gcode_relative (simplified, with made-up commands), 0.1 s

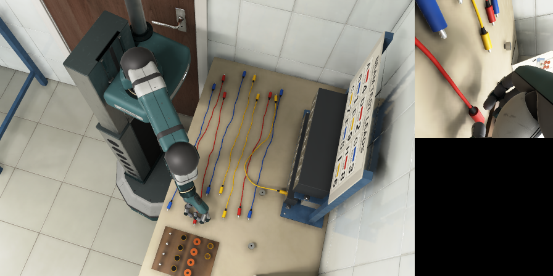R 385 -269 832, 1 -59 -81, 100 1 0, 13, tips 18 27 106, 17 66 107, 7 44 74. Base. Camera 575 -499 2420, -18 33 -93, 88 47 -1

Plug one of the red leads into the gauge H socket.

G91 G1 X0.3 Y0.2 Z-3.3 A0.0 B0.0 C0.0 S6.6
